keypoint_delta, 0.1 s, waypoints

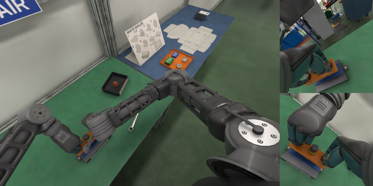R -220 582 176, 0 100 1, -82 -1 57, 7, tips 15 31 124, 16 61 126, 7 44 63, -10 43 56. L -286 581 92, 0 100 1, -82 0 57, 7, tips 16 -32 124, 16 -63 126, 6 -45 62, -10 -43 56. Base. Camera 701, 0 83 55, 100 0 0

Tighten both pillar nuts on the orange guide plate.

R501500501507500508490500492t500499500i500503500m500500500r500500500 L501499501490501489507501505t500503500i499497500m500500500r500500500 B500500500
